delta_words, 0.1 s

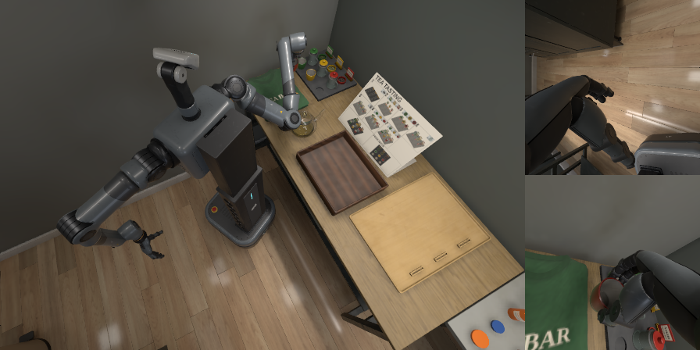R 128 958 1107, 1 100 -2, 9 2 100, 51, tips 16 12 123, 27 80 124, 6 79 124, -13 42 57. L -603 1317 208, 42 85 31, 13 -40 91, 96, tips 17 13 122, 29 -106 123, 6 -107 125, -18 -107 121. Base. Camera 2000, -4 91 41, 100 4 0

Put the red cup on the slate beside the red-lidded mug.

R right 47 down 21 near 11 ccw 4 close 15t501515498i500492499m500491498r500500500 B500500500
